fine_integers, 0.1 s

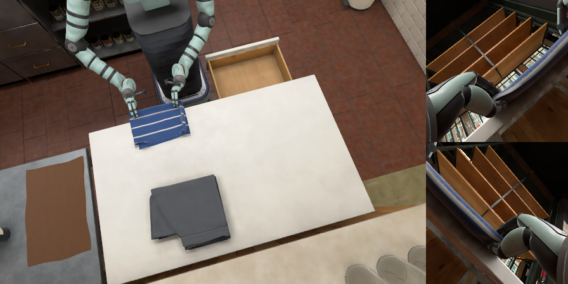R 516 -258 854, 95 0 -32, 32 5 95, 0, tips 14 33 103, 18 46 105, 4 46 104. L 522 -56 854, 87 -26 -41, -39 12 -91, 0, tips 13 -33 103, 17 -45 105, 3 -44 104. Base. Camera 1081 6 1943, -28 5 -96, 30 95 -4
51627,-25804,85408,14016,14748,10030,0,1408,3346,10326,1849,4630,10546,358,4574,10444,52214,-5553,85384,-13152,17650,-11407,0,1329,-3287,10314,1736,-4522,10486,292,-4429,10436,0,0,0

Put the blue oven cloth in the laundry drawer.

51691,-25851,85688,14087,14783,10024,0,1702,6247,8719,1562,2428,9349,376,3759,10000,52253,-5549,85634,-13197,17682,-11392,0,1654,-6109,8792,1592,-2528,9429,442,-3517,9946,-8,27,0
